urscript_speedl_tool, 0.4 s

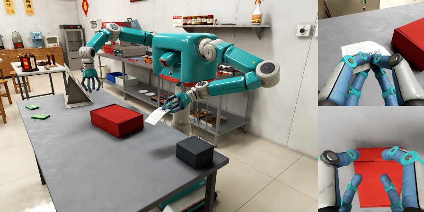R -406 350 1230, 0 100 0, 100 0 2, 48, tips 0 -31 123, 30 0 123, 0 31 123, -30 0 123. L 25 369 944, -90 35 -27, -44 -66 61, 0, tips 0 7 122, 7 0 123, 0 -6 124, -7 0 123. Base. Camera 547, 0 35 94, 100 1 0

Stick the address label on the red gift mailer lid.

speedl(in_tool([0.000, 0.000, 0.000, 0.00, 0.00, 0.00]), a=5) # right
rq_move(157) # right
set_thumb([0.000, 0.000, 0.000]) # right
set_index([0.000, 0.000, 0.000]) # right
set_middle([0.000, 0.000, 0.000]) # right
set_ring([0.000, 0.000, 0.000]) # right
speedl(in_tool([-0.095, 0.185, 0.154, 0.08, 0.05, -0.03]), a=5) # left
rq_move(255) # left
set_thumb([0.000, 0.000, 0.000]) # left
set_index([0.002, 0.000, 0.002]) # left
set_middle([0.000, 0.000, 0.000]) # left
set_ring([-0.002, 0.000, 0.001]) # left
set_base([0.000, 0.000, 0.000])
